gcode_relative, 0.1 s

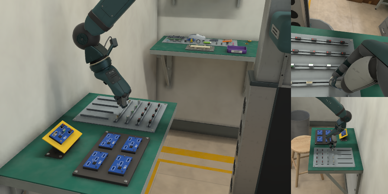R 95 -527 47, -42 -11 -90, 47 82 -32, 0, tips 15 38 125, 16 52 126, 6 44 71. Base. Camera 845 -250 427, -88 -23 -41, -25 97 0

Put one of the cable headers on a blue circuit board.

G91 G1 X2.7 Y0.8 Z-0.1 A-4.7 B1.6 C-9.5 S0.2
